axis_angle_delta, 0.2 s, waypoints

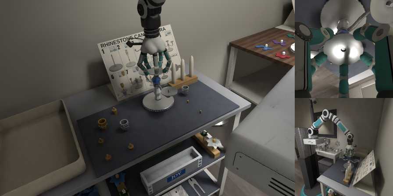R 649 -99 1029, 0 0 -100, -32 -95 0, 62, tips 0 -39 146, 36 -12 146, 23 31 146, -23 31 146, -37 -12 146. Base. Camera 85 414 1437, 63 -50 -59, -68 -73 -10

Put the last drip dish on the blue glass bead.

position: -0.1 0.0 -0.5; rotation: 0.26 0.74 0.62 0.3; gripper: 4.8; thumb: 0.0 0.8 -0.2; index: -1.1 0.4 -0.3; middle: -0.8 -0.9 -0.4; ring: 0.9 -0.9 -0.4; little: 1.2 0.4 -0.4
base: 0.0 0.0 0.0
